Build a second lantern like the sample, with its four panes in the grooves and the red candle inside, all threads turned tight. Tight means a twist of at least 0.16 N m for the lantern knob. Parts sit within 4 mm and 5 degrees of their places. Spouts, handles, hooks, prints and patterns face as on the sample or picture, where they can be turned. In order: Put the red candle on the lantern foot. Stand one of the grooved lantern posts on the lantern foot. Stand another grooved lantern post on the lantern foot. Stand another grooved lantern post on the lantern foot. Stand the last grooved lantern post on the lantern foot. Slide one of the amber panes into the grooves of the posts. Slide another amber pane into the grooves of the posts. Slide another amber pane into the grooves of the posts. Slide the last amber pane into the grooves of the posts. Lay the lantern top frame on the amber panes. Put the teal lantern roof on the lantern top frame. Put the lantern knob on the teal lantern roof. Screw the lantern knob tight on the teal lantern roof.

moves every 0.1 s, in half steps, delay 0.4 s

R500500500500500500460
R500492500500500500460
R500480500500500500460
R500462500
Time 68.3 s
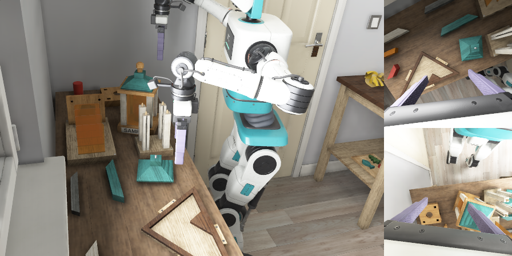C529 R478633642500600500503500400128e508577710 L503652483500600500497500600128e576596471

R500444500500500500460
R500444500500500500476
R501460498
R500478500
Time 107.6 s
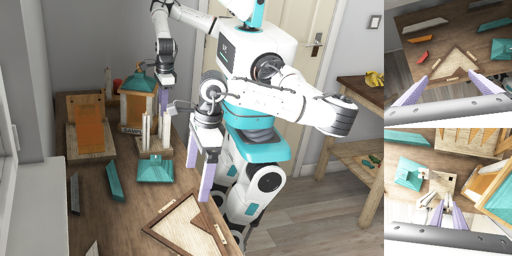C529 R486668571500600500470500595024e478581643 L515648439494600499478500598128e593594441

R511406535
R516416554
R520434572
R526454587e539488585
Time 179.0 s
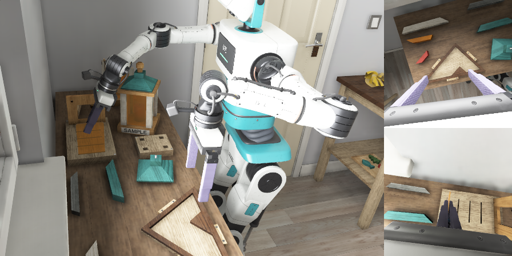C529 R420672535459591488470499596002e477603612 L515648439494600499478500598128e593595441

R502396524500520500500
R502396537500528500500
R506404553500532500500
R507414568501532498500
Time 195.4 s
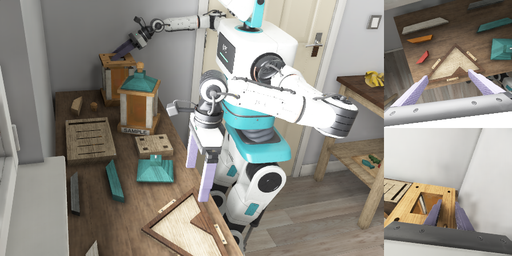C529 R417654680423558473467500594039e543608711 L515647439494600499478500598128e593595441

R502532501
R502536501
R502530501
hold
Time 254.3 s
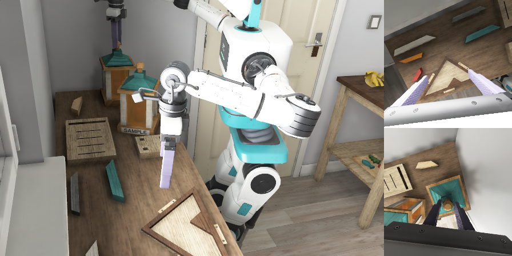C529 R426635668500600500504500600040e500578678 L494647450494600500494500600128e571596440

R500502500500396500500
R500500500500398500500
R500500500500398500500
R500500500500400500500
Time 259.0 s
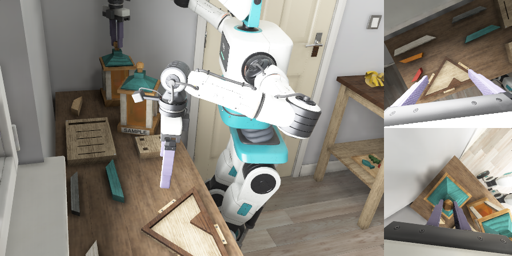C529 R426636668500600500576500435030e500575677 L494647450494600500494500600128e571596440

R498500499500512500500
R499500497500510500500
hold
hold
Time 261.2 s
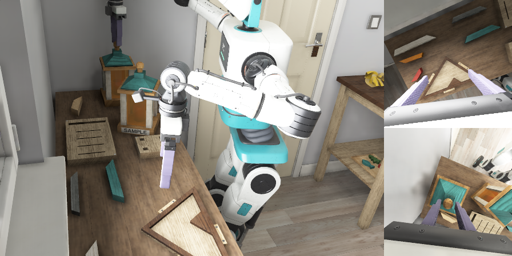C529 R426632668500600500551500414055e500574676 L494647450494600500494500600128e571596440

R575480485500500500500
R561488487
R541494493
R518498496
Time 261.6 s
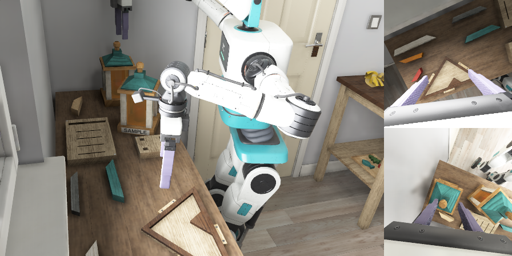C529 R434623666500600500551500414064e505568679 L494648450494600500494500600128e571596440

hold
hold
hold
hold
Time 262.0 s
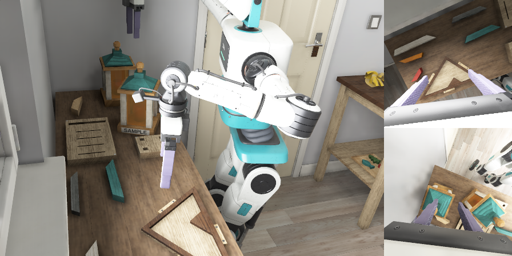C529 R445621664499600500551501414064e515566688 L494647450494600500494500600128e571596440

hold
hold
hold
hold
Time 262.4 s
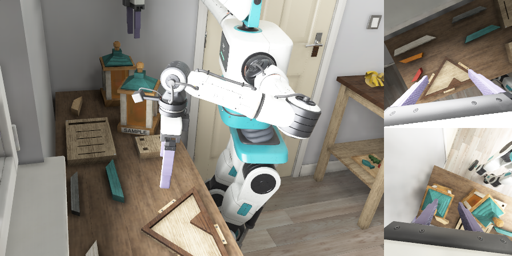C529 R446621664500600500551500414064e516566688 L494647450494600500494500600128e571596440

hold
hold
hold
hold
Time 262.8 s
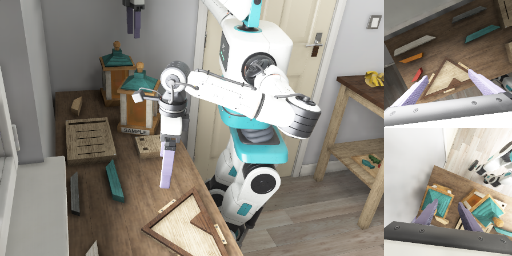C529 R446621664500600500551500414064e516566688 L494647450494600500494500600128e571596440

done
